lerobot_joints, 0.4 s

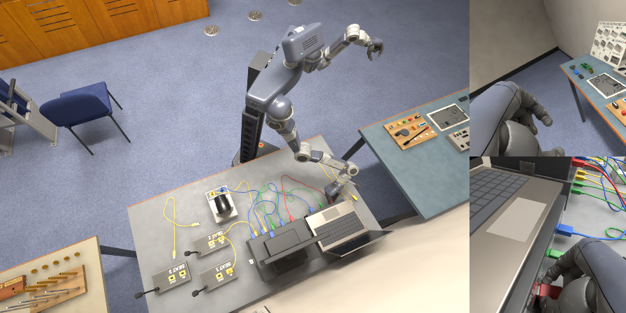R joints -6 42 -13 32 -34 -94 159, 563 -291 42, 35 -34 -87, -67 -74 2, 2, tips 8 37 122, 15 64 127, 6 45 63, -10 43 56, -22 42 51. L joints 74 58 -26 121 36 -105 40, 411 469 477, 47 2 -88, -60 -72 -34, 17, tips 15 -24 124, 16 -69 125, 6 -44 74, -10 -40 66, -21 -39 59. Torso joints 710. Base. Camera 206 -897 1477, -20 38 -90, 89 46 0
{"right_j1.pos": -5.6, "right_j2.pos": 42.5, "right_j3.pos": -12.8, "right_j4.pos": 32.1, "right_j5.pos": -33.8, "right_j6.pos": -94.3, "right_j7.pos": 159.1, "right_grip.pos": 2, "right_thumb_x.pos": 8.4, "right_thumb_y.pos": 36.9, "right_thumb_z.pos": 122.2, "right_index_x.pos": 15.3, "right_index_y.pos": 63.8, "right_index_z.pos": 126.6, "right_middle_x.pos": 6.5, "right_middle_y.pos": 44.7, "right_middle_z.pos": 62.7, "right_ring_x.pos": -10.1, "right_ring_y.pos": 43.4, "right_ring_z.pos": 55.6, "right_little_x.pos": -21.8, "right_little_y.pos": 41.7, "right_little_z.pos": 50.8, "left_j1.pos": 74.3, "left_j2.pos": 58.5, "left_j3.pos": -26.1, "left_j4.pos": 121.0, "left_j5.pos": 36.2, "left_j6.pos": -105.3, "left_j7.pos": 40.3, "left_grip.pos": 18, "left_thumb_x.pos": 15.3, "left_thumb_y.pos": -24.4, "left_thumb_z.pos": 124.2, "left_index_x.pos": 15.6, "left_index_y.pos": -69.2, "left_index_z.pos": 125.3, "left_middle_x.pos": 6.0, "left_middle_y.pos": -43.6, "left_middle_z.pos": 74.0, "left_ring_x.pos": -9.8, "left_ring_y.pos": -40.1, "left_ring_z.pos": 66.4, "left_little_x.pos": -21.3, "left_little_y.pos": -38.7, "left_little_z.pos": 59.3, "t1.pos": 710.4, "forward.pos": 0.0, "left.pos": 0.0, "turn_left.pos": 0.0}

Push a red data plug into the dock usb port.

{"right_j1.pos": -5.6, "right_j2.pos": 42.6, "right_j3.pos": -12.9, "right_j4.pos": 31.9, "right_j5.pos": -34.0, "right_j6.pos": -93.9, "right_j7.pos": 159.2, "right_grip.pos": 12, "right_thumb_x.pos": 11.4, "right_thumb_y.pos": 28.6, "right_thumb_z.pos": 123.3, "right_index_x.pos": 15.3, "right_index_y.pos": 69.8, "right_index_z.pos": 125.7, "right_middle_x.pos": 6.5, "right_middle_y.pos": 44.7, "right_middle_z.pos": 64.7, "right_ring_x.pos": -10.1, "right_ring_y.pos": 42.4, "right_ring_z.pos": 57.6, "right_little_x.pos": -21.8, "right_little_y.pos": 40.7, "right_little_z.pos": 51.8, "left_j1.pos": 74.4, "left_j2.pos": 58.4, "left_j3.pos": -26.0, "left_j4.pos": 121.1, "left_j5.pos": 36.3, "left_j6.pos": -105.3, "left_j7.pos": 40.2, "left_grip.pos": 18, "left_thumb_x.pos": 15.4, "left_thumb_y.pos": -24.2, "left_thumb_z.pos": 124.2, "left_index_x.pos": 15.4, "left_index_y.pos": -69.3, "left_index_z.pos": 125.3, "left_middle_x.pos": 5.9, "left_middle_y.pos": -43.5, "left_middle_z.pos": 73.9, "left_ring_x.pos": -9.8, "left_ring_y.pos": -40.1, "left_ring_z.pos": 66.6, "left_little_x.pos": -21.6, "left_little_y.pos": -39.4, "left_little_z.pos": 59.2, "t1.pos": 710.3, "forward.pos": -0.2, "left.pos": 0.0, "turn_left.pos": 0.0}
